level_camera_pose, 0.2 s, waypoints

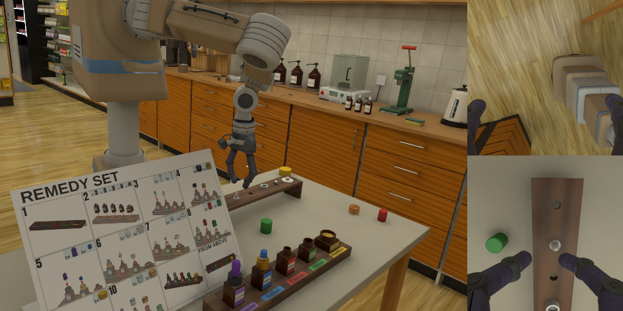R 45 421 993, 1 100 -1, -66 1 75, 29, tips 0 -23 146, 0 23 146. L -186 129 1644, 0 100 0, 47 0 -88, 126, tips 0 75 146, 0 -74 147. Base. Camera 547, 2 33 94, 100 -6 0
R511605498501600499434501575029t500500500i500500500 L454532661500600500547500412126t500500500i500500500 B500500500

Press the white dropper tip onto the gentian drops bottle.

R510611502500600500434500575029 L453532661500600500547500412126
